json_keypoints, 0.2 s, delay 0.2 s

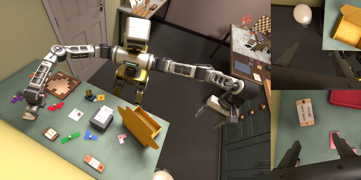R 540 -488 90, 5 -31 -95, -99 -16 0, 72. L 476 439 372, 18 -8 -98, -40 -92 0, 74. Base. Camera 773 102 875, -59 -3 -81, -21 97 12
{"right": {"points": [533.7, -451.4, 203.9, 584.9, -480.8, 89.7, 494.2, -495.6, 89.9]}, "left": {"points": [454.4, 449.3, 489.0, 457.7, 396.2, 371.7, 495.2, 482.4, 371.4]}, "base": [0.0, 0.0, 0.000]}

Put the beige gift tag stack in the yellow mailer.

{"right": {"points": [532.6, -451.5, 204.5, 583.9, -480.9, 90.4, 493.1, -495.7, 90.5]}, "left": {"points": [452.7, 449.2, 489.8, 456.2, 396.1, 372.4, 493.7, 482.3, 372.2]}, "base": [32.3, -0.4, -0.019]}
